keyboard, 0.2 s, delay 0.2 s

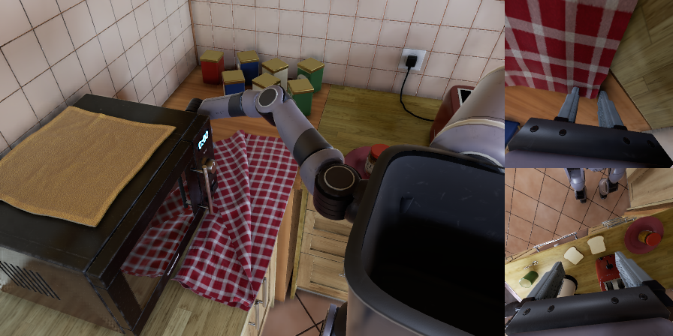R 640 443 617, 0 100 0, -90 0 44, 94. L -213 825 967, -16 94 31, -91 -2 -41, 36. Camera 844, -1 69 72, 100 2 0

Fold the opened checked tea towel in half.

L> x36
